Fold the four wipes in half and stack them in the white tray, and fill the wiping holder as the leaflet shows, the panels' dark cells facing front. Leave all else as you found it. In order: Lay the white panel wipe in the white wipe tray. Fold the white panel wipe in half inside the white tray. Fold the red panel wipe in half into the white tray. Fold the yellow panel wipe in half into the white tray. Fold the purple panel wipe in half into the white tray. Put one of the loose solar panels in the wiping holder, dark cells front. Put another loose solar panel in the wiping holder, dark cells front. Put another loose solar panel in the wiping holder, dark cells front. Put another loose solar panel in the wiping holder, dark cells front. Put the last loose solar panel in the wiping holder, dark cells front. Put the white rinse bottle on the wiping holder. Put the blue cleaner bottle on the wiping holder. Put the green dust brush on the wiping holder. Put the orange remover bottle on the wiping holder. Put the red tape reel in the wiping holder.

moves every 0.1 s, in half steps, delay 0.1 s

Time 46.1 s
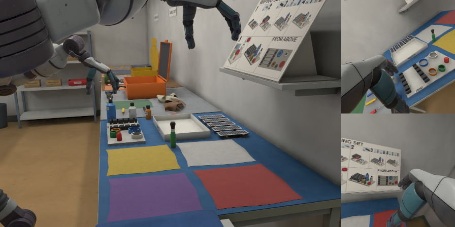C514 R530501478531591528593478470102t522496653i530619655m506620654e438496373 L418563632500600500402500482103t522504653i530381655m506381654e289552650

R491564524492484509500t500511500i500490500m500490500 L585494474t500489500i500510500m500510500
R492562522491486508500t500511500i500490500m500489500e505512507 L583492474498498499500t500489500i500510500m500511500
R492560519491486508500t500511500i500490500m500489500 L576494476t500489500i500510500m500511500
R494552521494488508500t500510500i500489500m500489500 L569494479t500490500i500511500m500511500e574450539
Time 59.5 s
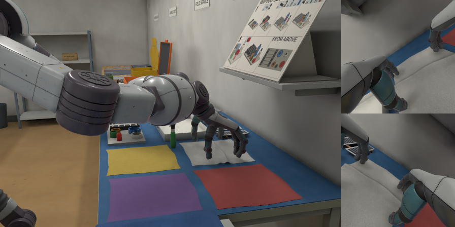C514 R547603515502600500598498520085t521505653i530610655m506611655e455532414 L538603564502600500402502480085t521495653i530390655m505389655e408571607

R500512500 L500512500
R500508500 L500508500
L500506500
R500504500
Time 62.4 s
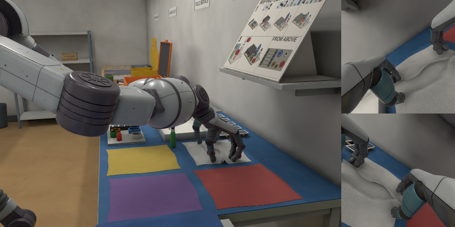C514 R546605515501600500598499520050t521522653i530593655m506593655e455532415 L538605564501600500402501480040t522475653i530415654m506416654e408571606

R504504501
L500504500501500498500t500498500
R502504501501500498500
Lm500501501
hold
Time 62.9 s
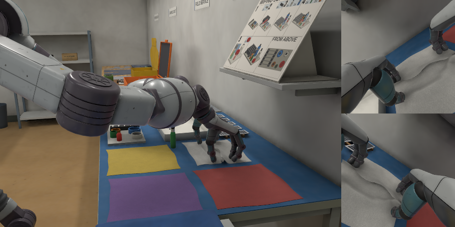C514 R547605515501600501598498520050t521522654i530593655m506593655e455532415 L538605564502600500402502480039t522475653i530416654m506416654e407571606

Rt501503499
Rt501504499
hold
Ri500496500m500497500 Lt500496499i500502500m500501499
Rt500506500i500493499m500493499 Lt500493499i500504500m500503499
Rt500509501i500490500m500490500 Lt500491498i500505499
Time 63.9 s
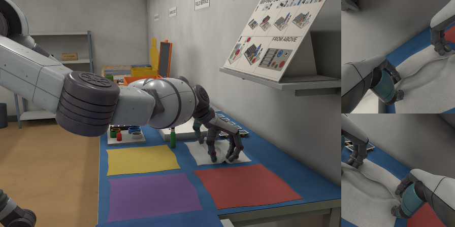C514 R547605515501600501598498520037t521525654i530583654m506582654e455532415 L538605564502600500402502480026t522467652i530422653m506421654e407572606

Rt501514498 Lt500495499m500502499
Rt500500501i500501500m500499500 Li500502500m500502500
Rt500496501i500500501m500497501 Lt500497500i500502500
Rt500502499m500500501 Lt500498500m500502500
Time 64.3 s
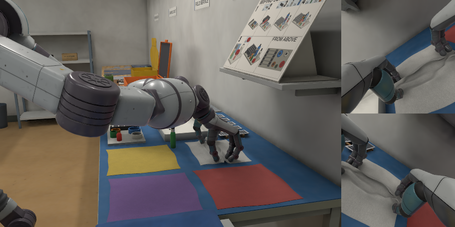C514 R547605515502600501598498520026t522533653i530579654m506580654e455532415 L538605564502600500402502480020t522463652i530424653m506423653e407572606

Rt500507498i500496499m500499499 Lt500497500i500503500
Rt500510498i500494498m500498498 Lt500496500m500502500
Rm500498499 Lm500502500
Lt500497499i500504499m500503500
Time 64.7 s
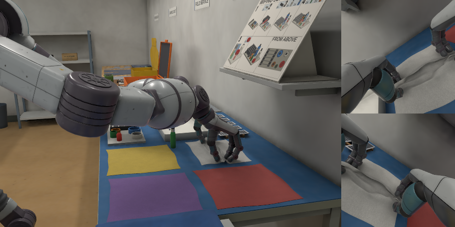C514 R547605515502600501598498520017t522538652i530574653m506578653e455533415 L538605564502600500402502480016t522461652i530424654m506425653e407572607

Lt500497499
Rm500499500 Li500504500
Lm500502500
Ri500499500m500499500 Lt500497500
Rt500502500m500499500 Lt500498500
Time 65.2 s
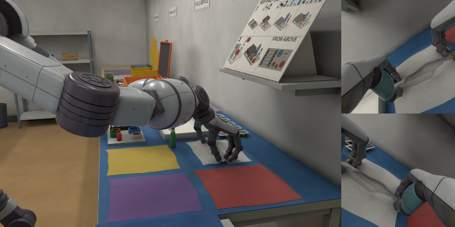C514 R547605515502600501598498520013t522541651i530572653m506577653e455533415 L538605564502600500402502480011t522459652i530427654m506428654e407572607

Lt500499500
Rt500503500i500499500m500499500 Lt499501501i500502500
R504502501498500506500m500499500 L502504501499500507500i500501500
R507502501496500515500i500498500m500498500 L504504501496500517500t500501501
R507502501497500516500 L504504501496500517500m500501501
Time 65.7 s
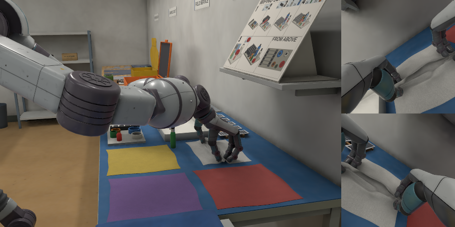C514 R547605515497600499598503520010t522542652i530571653m506575653e456532417 L538605564497600499402497480012t522460653i530427655m506428654e410570606

Ri500499500
Rt500500501
Rt500499501i500501501m500500501 Li500501500m500501500
hold
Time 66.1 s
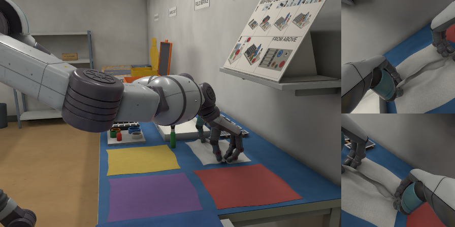C514 R547605515493600499598507520011t521541653i530571654m506574654e457531418 L538605564494600498402494480012t522460653i530427655m506429655e411569605

hold
R502502501m500499500 L502506501
R504502501t500503499i500498500m500498500 L503506500t500496499i499504499m500502499
R506502502t501506498i500496499m500497499 L503506500t500493498i499506498m500503499
R506502502 L502506501t500493498
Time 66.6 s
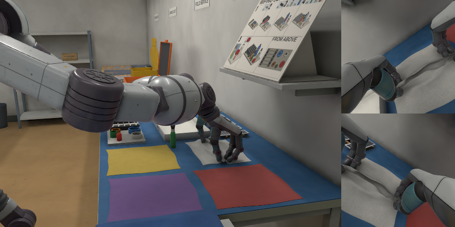C514 R547605515493600499598507520010t521542653i530570654m506573654e457531418 L539605564494600498402494480010t522460653i530428654m506430654e411569605

R506502502t500504499 L503504503i500505499
R506502502
R507502501 L503504500t500497500
Ri500499500 L503504500m500501500
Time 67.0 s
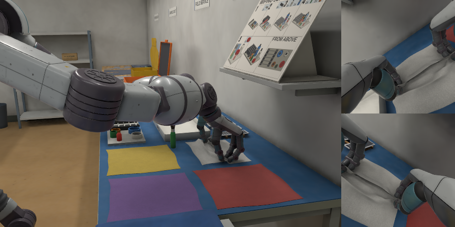C514 R549605515493600499598507520004t522545652i530568653m506571653e458531419 L539605564494600498402493480002t522455652i530432654m506433653e412568604

R504502501m500499501 Li500503499
Lt500496499m500502500
Rt501504499i500498499 Li500503499
hold
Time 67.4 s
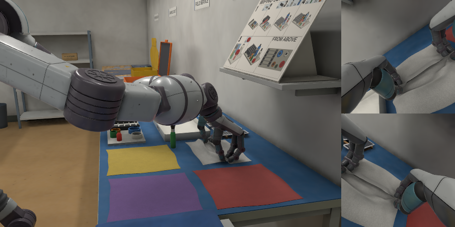C514 R549605515493600499598507520003t522545652i530568653m506570653e458531420 L540605564493600498402493480000t522454652i530433653m506434653e412568604

R500502500 Lt500495499
Ri500498500
Li500504500
Rm500499500 Lm500501500
Ri500497499 Li500504499m500502500
Rt500504499 Lt500494499i500504499
Lm500502500
L500504500
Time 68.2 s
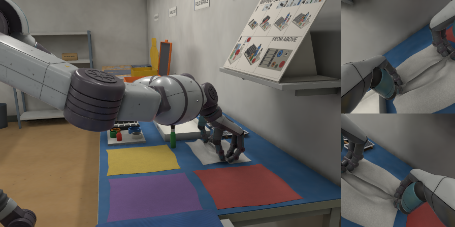C514 R549605515493600499598507520003t522545652i530567654m506569654e458531420 L540605564493600498402493480000t522454653i530434654m506436654e412568604

Lt500493498i500505498m500502499
Rt501505499 Lm500503499
Li499506498
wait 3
R500500500m500499500 L500502500
R500496500 L499498502501500498500
R500492500500500497500 L499494502
R500488500i500497499 L500488500501500498500
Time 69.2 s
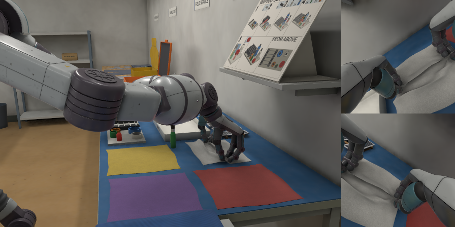C514 R549605515494600499598507520001t522547652i530567654m506569654e458531419 L539605564494600499402494480000t522454653i529435654m505438653e412569605

R500486500500500497500m500499499 L498484499501500496500
R498484499501500496500t500504499 L498484499
R496484499 L496484499500500497500i500506498
R497482497 L496478499500500497500
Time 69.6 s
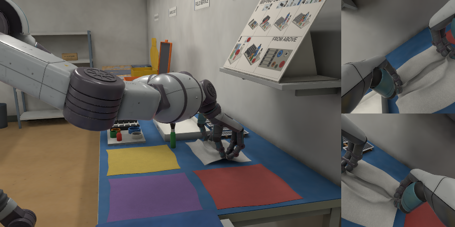C514 R549602515496600499598504520001t522547652i530567654m506569653e457530418 L539602564496600499402496480000t521453653i529435654m505438653e411569605

R497478497501500498500e502486491 L496478499
R494476498e502484488 L494476501501500498500
R494474498500500497500 L494474501
R494476498 L494476501501500498500
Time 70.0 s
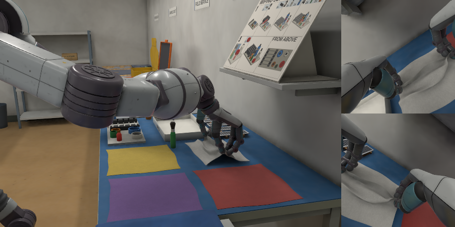C514 R548597515498600500598502520001t522547652i530567654m506569653e457528416 L538597564498600500402498480000t521453653i530435655m505438653e411568606

R496474499501500498500 L494474501500500497500
R497474497501500498500 L494474501
R495480496 L494482501
R496486499 L497486497
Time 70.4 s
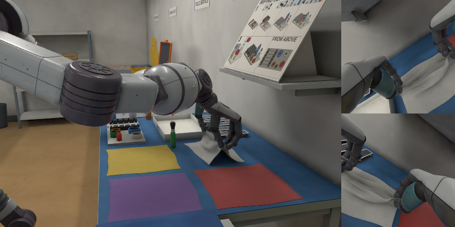C514 R547592514499600500598501520000t522547652i530567654m506569653e457526413 L537592564500600500402499480000t521453653i530435655m505438653e411568608

R498494499500500500500 L498492499501500498500
R500498500
hold
L500502500
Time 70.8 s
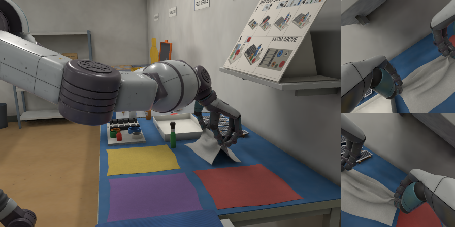C514 R547590514500600500598500520000t522547652i530567654m506569653e457526413 L537590564500600500402500480000t521453653i530435655m505438653e411567608

hold
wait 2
R497488500 L496490499
R491476498 L491476498
R487460497 L487458497
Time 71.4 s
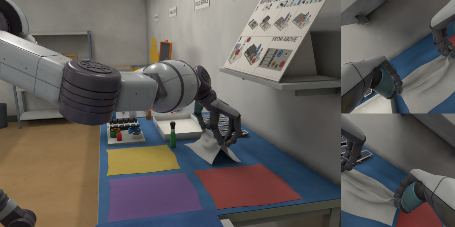C514 R547589514500600500598500520000t522547652i530567654m506569653e457525412 L536589564500600500402500480000t521453653i530435655m505438653e411567608

R483450496e501476483 L483450496e507486513
R481444495e502470481 L480446496
R480446496e501472483 L480446499
R478450505 L479448504
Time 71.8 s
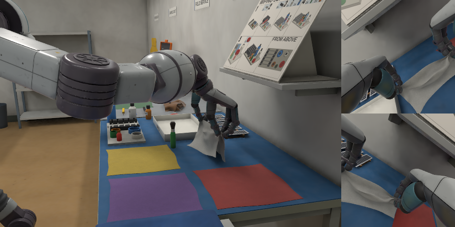C514 R543578513500600500598500520000t522547652i530567654m506569653e457520408 L532578563501600500402501480000t521453653i530435655m505438653e412564611

R476450514 L476450514
R473456524 L473456524
R471460536 L471460536
R474466545 L474468545
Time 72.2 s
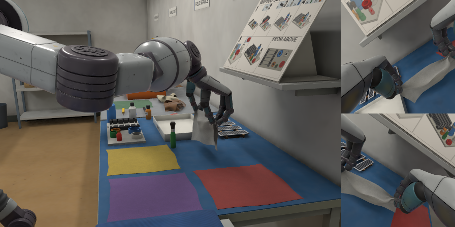C514 R538569516500600501598500520000t522547652i530567654m506569653e458517408 L528569566501600500402501480000t521453653i530435655m505438653e411563614

R478476556e518488538 L479476555
R484488567e521492550 L486488566
R489496574e522500559 L489496574
R490502576e521504566 L491502578
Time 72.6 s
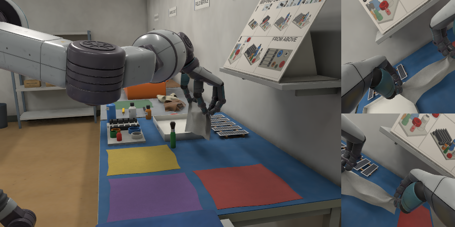C514 R533563529500600500598500520000t522547652i530567654m506569653e462516419 L523563579501600500402501480000t521453653i530435655m505438653e405561624

R490500579e518502566 L491500578
R491498578e517500568 L491498578
R490500576e516502567 L490502576
R490500576e514502568 L490500576
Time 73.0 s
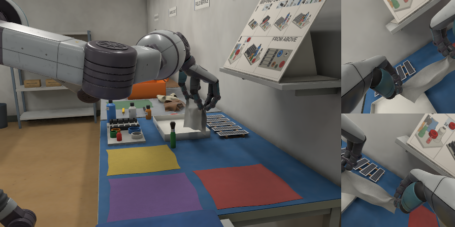C514 R531564544499600500598500520000t522547652i530567654m506569653e465516430 L521563594500600500402500480000t521453653i530435655m505438653e400559631

R490498576e512500571 L491498578
R490500576e507500570 L491500578
R491500578e506500572 L490500576
R488502578e505500573 L490500576
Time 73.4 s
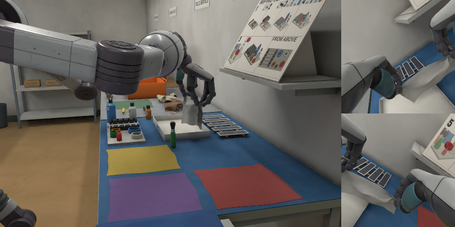C514 R529563560499600500598501520000t522547652i530567654m506569653e468516444 L519563610500600500402500480000t521453653i530435655m505438653e394557638

R488502578e503500572 L491502578
R490498576500500497500e501498572 L491498578
R491500575e498498573 L491500575
R496504569e496498566 L493504569
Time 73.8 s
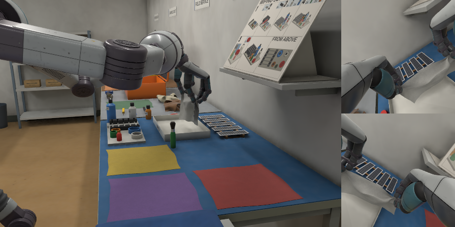C514 R527564579500600500598500520000t522547652i530567654m506569653e468516464 L517564629500600500402500480000t521453653i530435655m505438653e387554646

R499510558e493500559 L498510560
R505516548e493504551 L504518549
R509518540e492504542 L510518542
R509520530 L509520530
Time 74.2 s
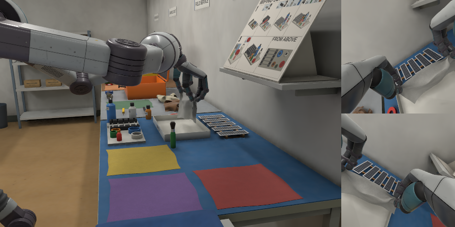C514 R527566591500600500598500520000t522547652i530567654m506569653e467516476 L517566641500600500402500480000t521453653i530435655m505438653e385552648

R506512521 L506512521
R501508511 L502508510
hold
hold
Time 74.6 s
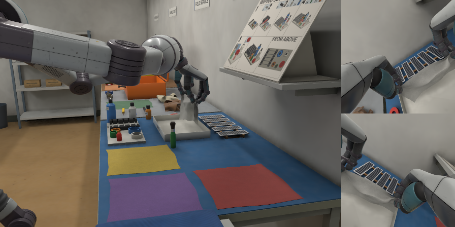C514 R528569595500600500598500520000t522547652i530567654m506569653e466516479 L518569645500600500402500480000t521453653i530435655m505438653e385552648

hold
R500500500 L500500500
hold
hold
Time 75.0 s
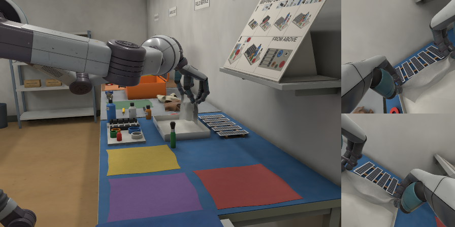C514 R528569595500600500598500520000t522547652i530567654m506569653e466517479 L518569645500600500402500480000t521453653i530435655m505438653e385552648

hold
hold
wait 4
R504504501 L504500501
R512506502501500498500 L510502503501500498500
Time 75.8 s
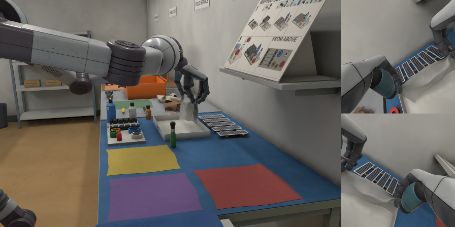C514 R528569595500600500598500520000t522547652i530567654m506569653e466517479 L518569645500600500402500480000t521453653i530435655m505438653e385552648

R517512504501500496500 L517504504501500496500
R520514504501500496500 L523504503
R522516505501500496500 L523504503501500496500
R522516505501500496500 L522504505502500494500
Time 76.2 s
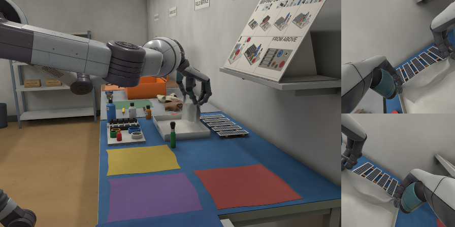C514 R531571595502600500598498520000t522547652i530567654m506569653e465517480 L521569645502600500402502480000t521453653i530435655m505438653e387552647

R515520504501500496500 L513508503502500494500
R506518502502500494500 L504512501501500496500
R494520498502500494500 L491520498501500496500
R485522496501500496500 L483524496499500494500
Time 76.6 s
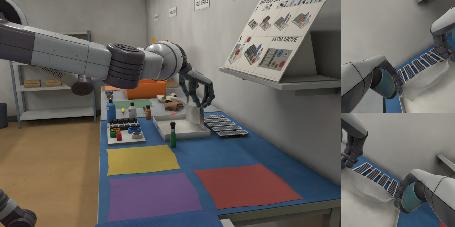C514 R535575596506600501598494520000t522547652i530567654m506569653e465520481 L524571646506600501402506480000t521453653i530435655m505438653e386554646

R481526495501500496500e500512487 L475526495501500496500
R480526496501500496500 L477526494501500496500
R480524496501500496500 L477528494501500496500
R483526496500500497500 L478528495
